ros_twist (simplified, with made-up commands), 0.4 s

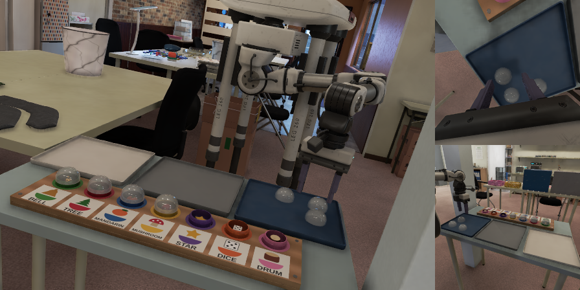R 599 333 81, 1 0 -100, 0 -100 0, 59. Base. Camera 1405 417 411, -87 -38 -32, -45 88 17

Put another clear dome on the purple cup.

twist: {linear: {x: -0.030, y: 0.034, z: -0.048}, angular: {x: 0.00, y: 0.00, z: 0.00}}
gripper: {position: 0.059}
cmd_vel: {linear: {x: 0.000, y: 0.000}, angular: {z: 0.000}}
